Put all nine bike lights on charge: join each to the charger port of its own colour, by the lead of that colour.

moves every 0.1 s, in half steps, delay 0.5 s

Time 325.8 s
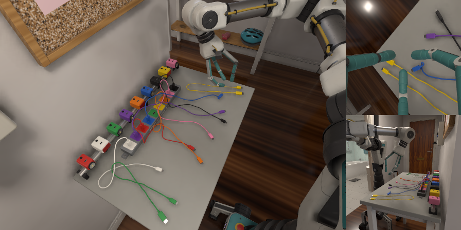C552 R551633398548587491416549524030t500479699i518511699m481511700e608564406

R540560512497494482500
R525550506499496490500
R512530502
hold
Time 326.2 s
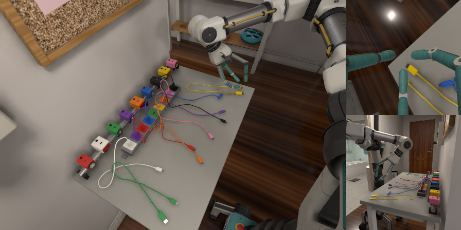C552 R568641404564576488426565515030t500479699i518511699m481511700e611562406

R502502498
hold
R502498498500500500500
hold
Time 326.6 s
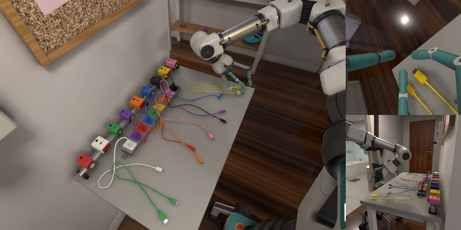C552 R576651407572568489432573511030t500479699i518511699m481511700e608564406

R500500502t500502500i498499500m504498499
R497504508t500506498i492495497m509495497
R494514517t500502499i498499499m503499499
R490524526t500499501i502501501m498502501
R490534528
R492540525m498501501
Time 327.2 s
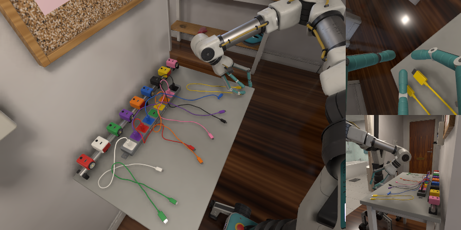C552 R576652407572568489432573510030t500479699i518511699m481510700e608565406

R495542519
R497542510e480524503
R499536504e490530503
R500526498e494524503
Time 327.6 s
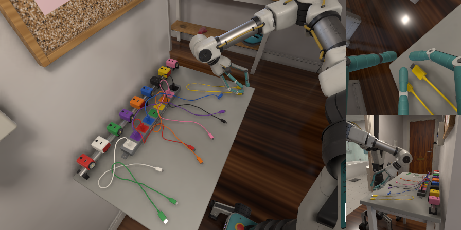C552 R575655411572568489433573510024t500481699i516509699m485509699e606566407

R502516498e492512501
R500504498500502500500e496506501
Re498504500
hold
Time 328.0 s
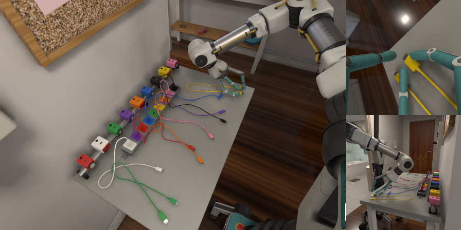C552 R574663414572568489433573510026t500480700i517510699m484510700e601568407

Rt500506500i496499501m504499501
R501500496
Rt500506500i495499500m505499500
Rt500506500i499501500m502501500
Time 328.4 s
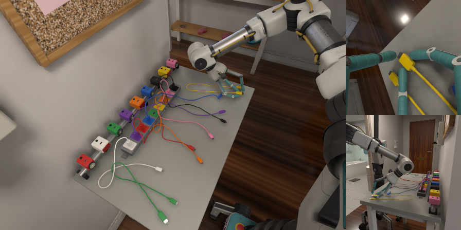C552 R574665414572568489433573511025t500480700i517508699m484508699e601570408

Rt500506500
Rt500506500
Rt500506500
Rt500502499i495499499m505499499
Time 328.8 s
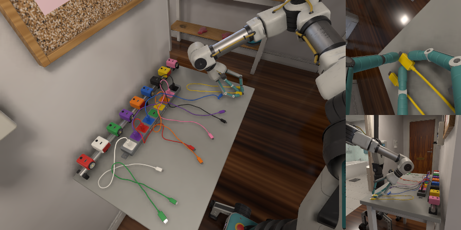C552 R574666414572568488433573511017t500486700i514506700m486506700e601571408

Rt500504497i490496497m511496496
Rt500508495i484493494m516493494
R502498498t500509496i483493493m518492493
Ri483493493
